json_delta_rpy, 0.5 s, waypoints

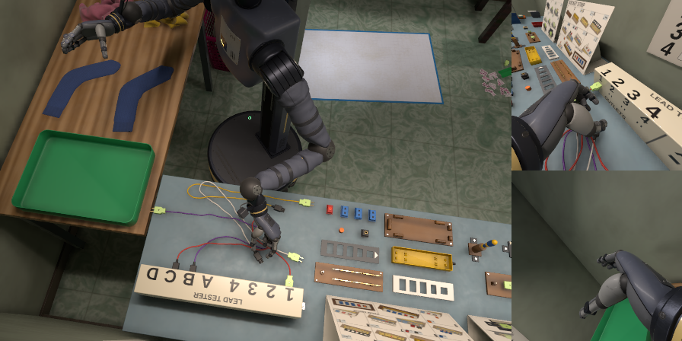R 537 -170 432, 57 82 -6, 80 -53 28, 96, tips 15 -12 123, 21 106 124, 4 106 125, -13 107 122, -28 104 102. L 350 591 116, 53 35 -77, 54 -84 -1, 22, tips 15 -22 124, 15 -73 125, 6 -44 74, -10 -41 65, -22 -39 58. Base. Camera 522 787 1383, -22 -33 -92, -86 52 2

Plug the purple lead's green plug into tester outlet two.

{"right": {"position": {"x": -0.2, "y": 0.0, "z": 0.0}}, "left": {"position": {"x": 98.7, "y": -180.2, "z": -5.0}, "rotation": {"roll": -0.8, "pitch": -0.6, "yaw": -34.7}, "grip": 0.22, "thumb": {"thumb_x": 0.2, "thumb_y": -0.4, "thumb_z": 0.1}, "index": {"index_x": -0.5, "index_y": -0.1, "index_z": 0.1}, "middle": {"middle_x": 0.4, "middle_y": -0.4, "middle_z": 0.3}, "ring": {"ring_x": 0.0, "ring_y": 0.0, "ring_z": 0.3}, "little": {"little_x": 1.0, "little_y": -0.1, "little_z": 0.8}}}
